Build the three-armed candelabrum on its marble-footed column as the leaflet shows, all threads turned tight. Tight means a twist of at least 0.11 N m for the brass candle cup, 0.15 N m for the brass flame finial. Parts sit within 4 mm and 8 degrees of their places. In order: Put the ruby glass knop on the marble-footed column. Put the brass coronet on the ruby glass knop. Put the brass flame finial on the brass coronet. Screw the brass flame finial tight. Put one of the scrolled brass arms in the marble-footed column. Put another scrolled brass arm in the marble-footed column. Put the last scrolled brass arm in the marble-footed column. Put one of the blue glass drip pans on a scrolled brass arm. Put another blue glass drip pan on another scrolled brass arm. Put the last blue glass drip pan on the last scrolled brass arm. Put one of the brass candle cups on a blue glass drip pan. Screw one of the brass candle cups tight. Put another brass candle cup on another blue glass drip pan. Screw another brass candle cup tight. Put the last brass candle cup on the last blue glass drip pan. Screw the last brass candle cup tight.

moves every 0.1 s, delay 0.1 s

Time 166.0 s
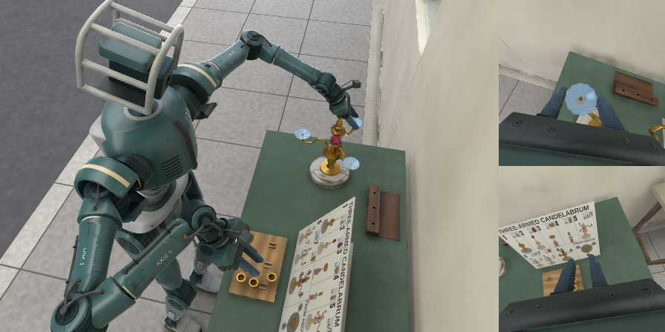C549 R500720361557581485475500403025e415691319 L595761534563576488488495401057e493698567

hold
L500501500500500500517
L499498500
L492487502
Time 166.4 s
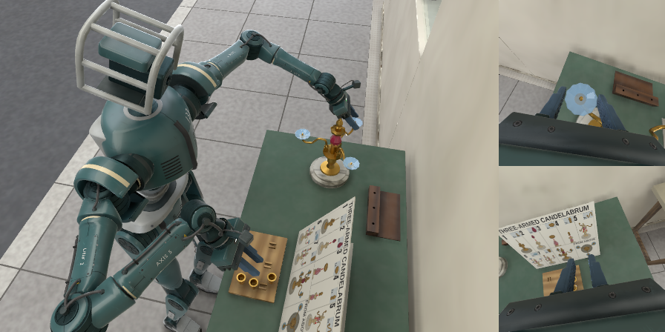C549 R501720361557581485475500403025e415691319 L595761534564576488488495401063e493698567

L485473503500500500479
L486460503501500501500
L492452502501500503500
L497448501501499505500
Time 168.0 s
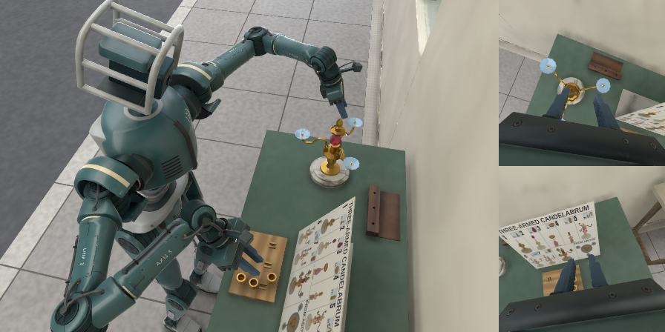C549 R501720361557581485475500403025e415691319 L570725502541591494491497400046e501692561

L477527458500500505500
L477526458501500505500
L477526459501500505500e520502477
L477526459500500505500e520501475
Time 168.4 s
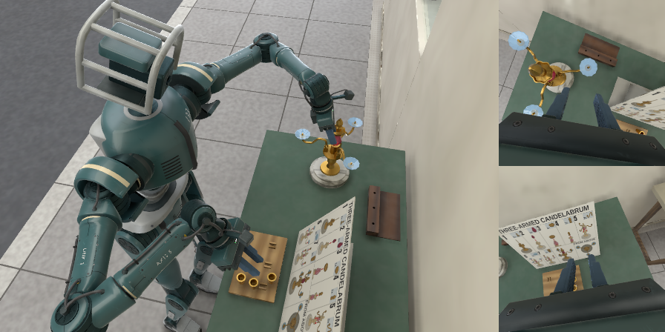C549 R501720361557581485475500403025e415691319 L560737483534594495492498400046e510693553

L477525459500499505500
L477526459500499505500
L477526459500500505500
L476526459500500505500
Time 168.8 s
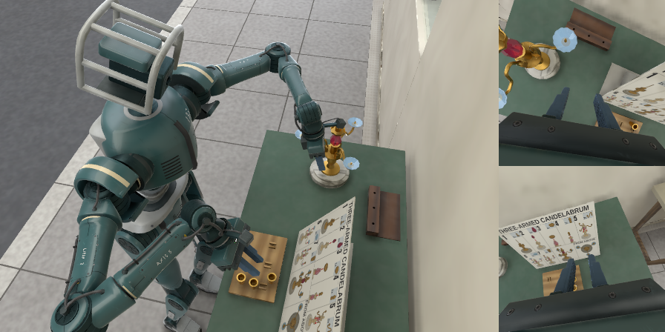C549 R501720361557581485475500403025e415691319 L552747467528596496493498400046e517695544

L476526459500500504500
L477526459500500504500
L477526458500500505500e512511459
L476526459501500505500
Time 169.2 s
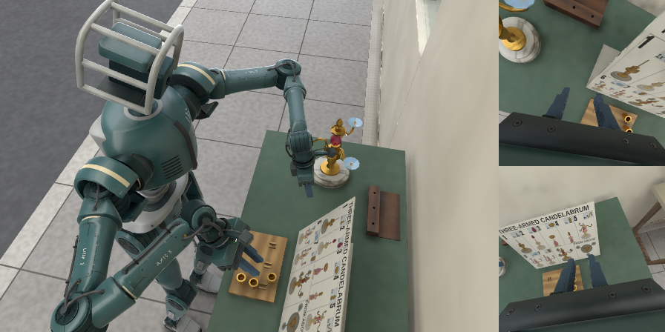C549 R501720361557581485475500403025e415691319 L541760447520598497494498400046e526702523

L476525459501500505500
L476525459500500505500
L476525459500499504500
L476525460500499504500
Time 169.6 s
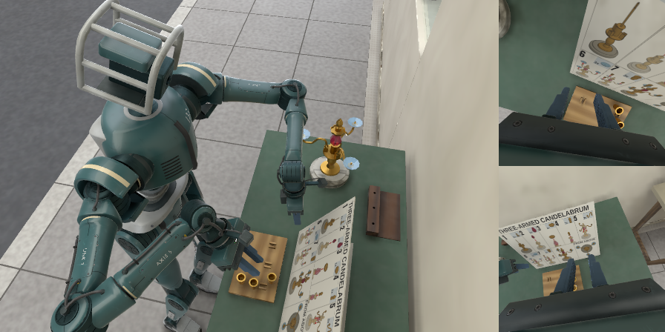C549 R501720361557581485475500403025e415691319 L532770431514599498494499400046e528707508

L477525459500500505500
L477526459500500505500
L476526459500500505500
L476525460500500504500
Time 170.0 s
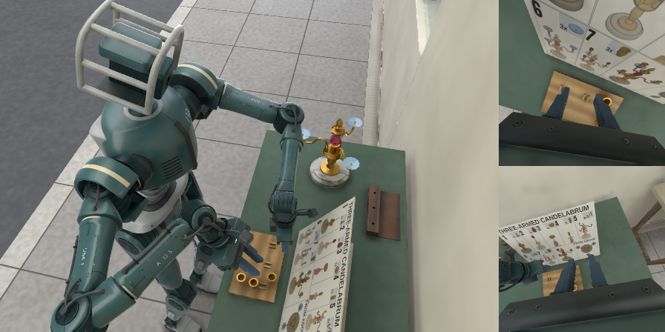C549 R501720361557581485475500403025e415691319 L523782412507600499495500400046e525715489

L477524461500500504500
L481520468501500504500
L486515476
L493508487499500501500
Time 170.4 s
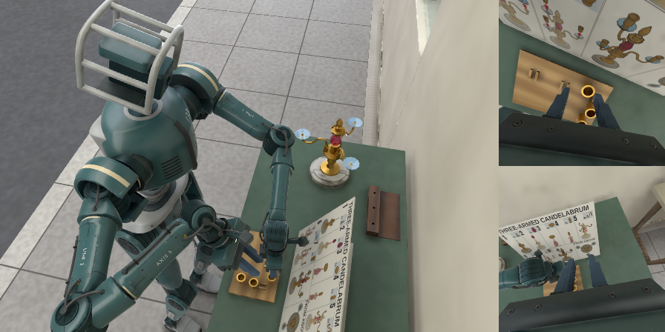C549 R501720361557581485475500403025e415691319 L514791396500600501495501400046e517722471

L498503496
L500500500
hold
L501501500
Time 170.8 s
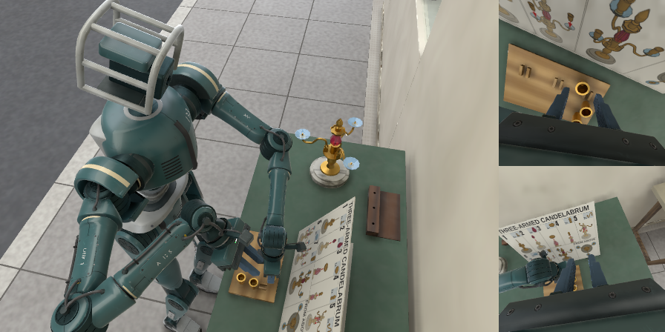C549 R501720361557581485475500403025e415691319 L513793394500600500495500400046e514723468

L501508500
L501516500501499500500
L501518499
L500517499
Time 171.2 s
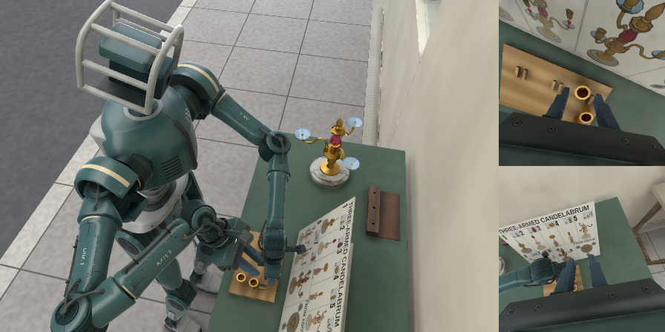C549 R501720361557581485475500403025e415691319 L513798394500600501496501400046e512726466

L500516500
L500513501
L500508501
hold
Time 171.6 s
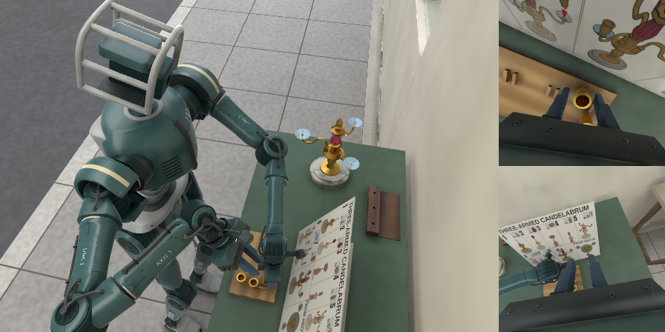C549 R501720361557581485475500403025e415691319 L513804394500600501496501400046e511728466

L500500499
L500500499500500500472
hold
hold
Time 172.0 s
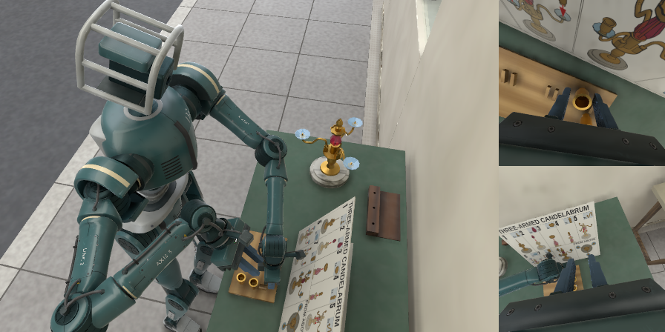C549 R501720361557581485475500403025e415691319 L513804394500600501496501400038e511728465

hold
hold
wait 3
L500485500
L501470503499499500500
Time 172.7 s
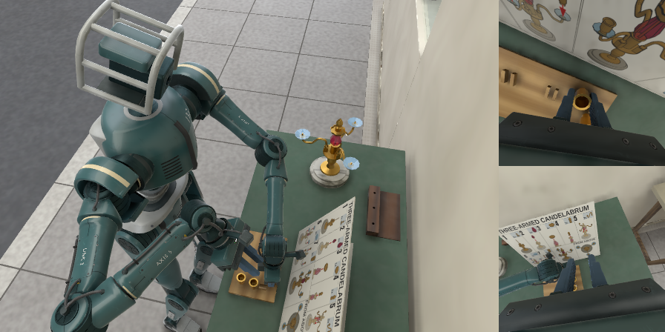C549 R501720361557581485475500403025e415691319 L513803394500600501496501400027e511727466

L505464515499494500500
L508467529500488500500
L511473539500483500500
L512479546500480500500
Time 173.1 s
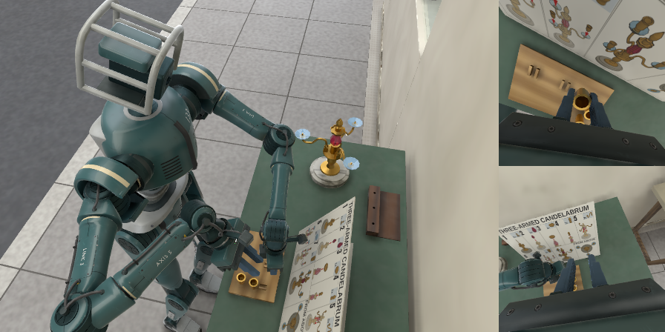C549 R501720361557581485475500403025e415691319 L515788403501600499509499400027e520721479

L513482549500479500500e516490548
L513483549500479500500e512489549
L513483550501479500500
L513483550501479501500
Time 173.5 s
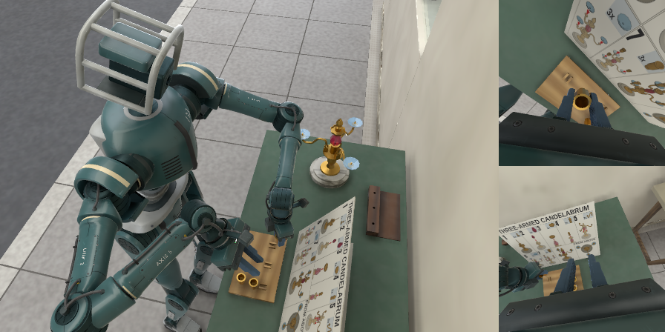C549 R501720361557581485475500403025e415691319 L519781421502600498535498407027e525718496

L513483549500479501500
L513483550500479500500
L513483550500479500500
L512483549500480500500
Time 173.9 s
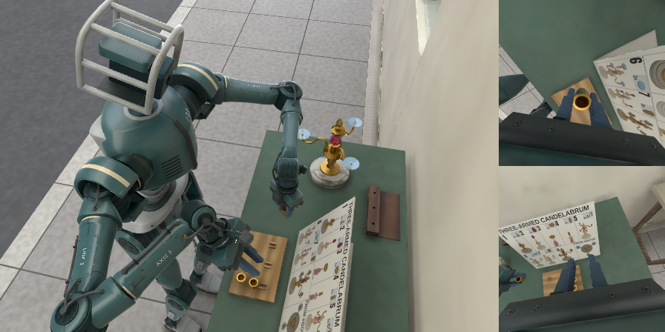C549 R501720361557581485475500403025e415691319 L525772446502600498566497425027e523713524

L512483549501480500500
L513482549501479500500e483483546
L513482549500479500500e480481543
L513482548500480500500
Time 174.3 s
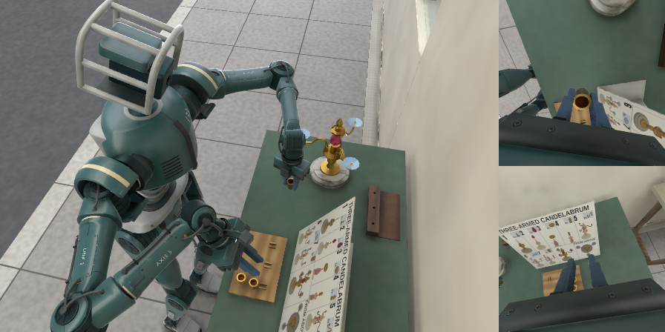C549 R501720361557581485475500403025e415691319 L530765468503600498586497450027e515706545

L512483549500480500500
L512483549500479500500
L512482549500479500500
L513482549500480500500
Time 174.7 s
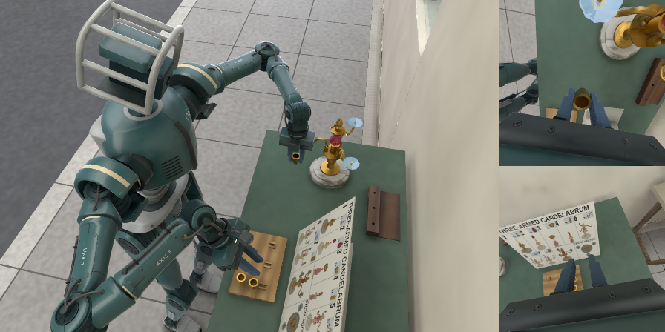C549 R501720361557581485475500403025e415691319 L534758486503600498597497476027e506702557

L513483548500480500500
L512485546501481500500
L509494538501486499500
L506503527500493499500
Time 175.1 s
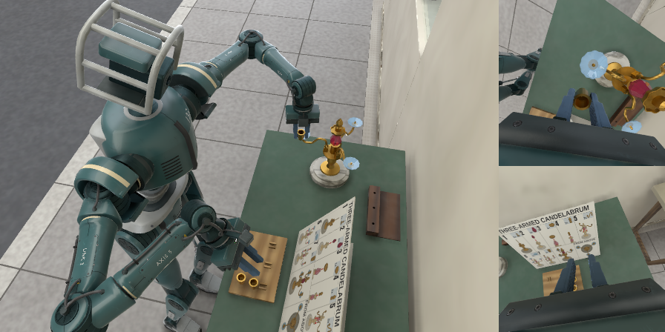C549 R501720361557581485475500403025e415691319 L539750510504600499600497509027e490696570

L504505515500497500500
hold
hold
hold
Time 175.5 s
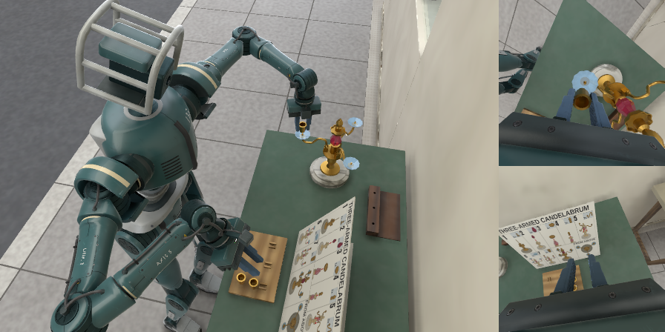C549 R501720361557581485475500403025e415691319 L541752515504600499599496513027e488696571

L501504504
L502509507499501499500
L502510507
L501508504
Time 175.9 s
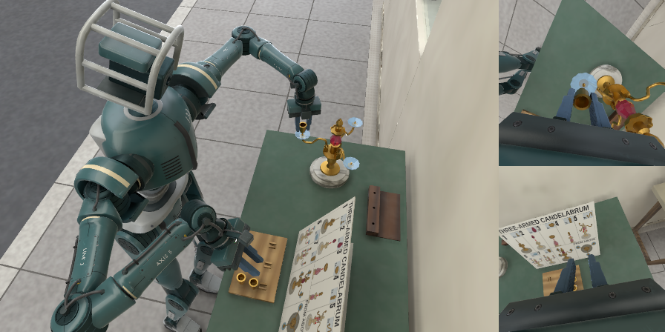C549 R501720361557581485475500403025e415691319 L541754517504600498599496513027e487696571

L501505501
hold
L500500500
hold
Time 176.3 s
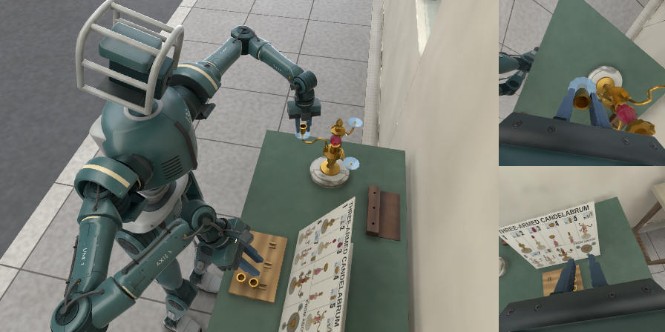C549 R501720361557581485475500403025e415691319 L541756518505600498599496512027e486696572

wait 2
L500501500
L500502500
L500504500
L500504500
L500504500
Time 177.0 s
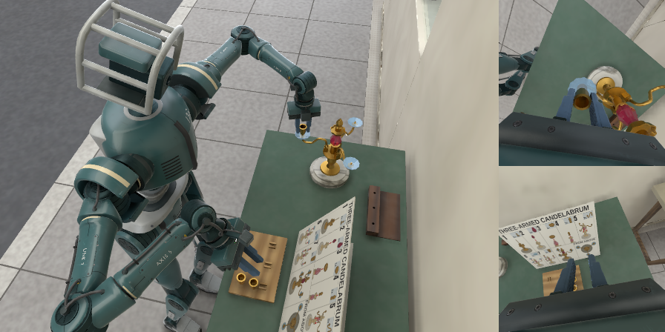C549 R501720361557581485475500403025e415691319 L541757518505600498599496512027e486696572

L500505500
L500504500
hold
hold
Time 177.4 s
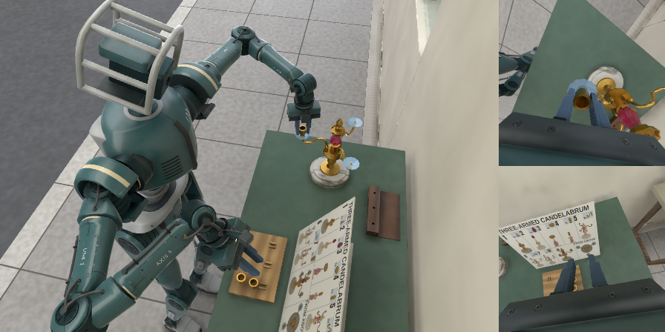C549 R500720361557581485475500403025e415691319 L541759518505600498599495512027e486696571

L500501500501516500500
L500501500502533500500
L500501500502544499500
L501501500502550499500
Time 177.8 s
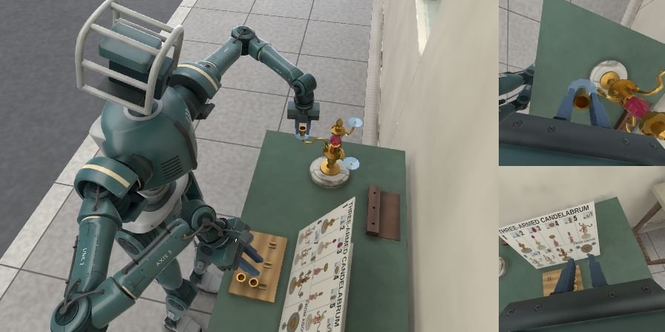C549 R500720361557581485475500403025e415691319 L541759518505600498598495480027e486696571

L501501500503552499500
L501501500502553499500
L501501500502553499500
L501500499502553499500
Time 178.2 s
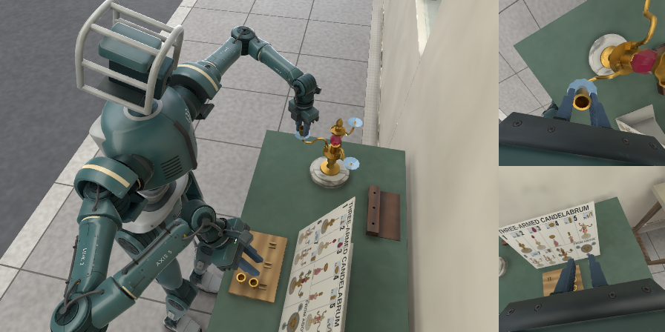C549 R500720361557581485475500403025e415691319 L541759518504600498545496411027e486696571

L502500499502553499500
L502501499502553499500
L502501499502553498500
L502501499502553498500
